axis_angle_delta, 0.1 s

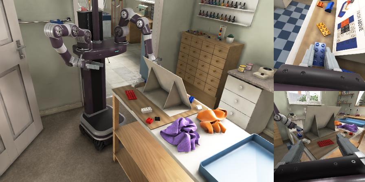R 313 -206 991, 76 65 -7, 65 -73 20, 94. L 518 253 850, 76 -9 -65, -11 -99 0, 31. Base. Camera 1483 -912 1549, -64 60 -49, 66 75 5

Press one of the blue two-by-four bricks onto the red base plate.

right position: 0.0 0.0 0.0; rotation: -0.57 -0.81 -0.16 0.1
left position: -1.6 0.3 2.3; rotation: 0.02 0.01 -1.00 2.9; gripper: 0.0
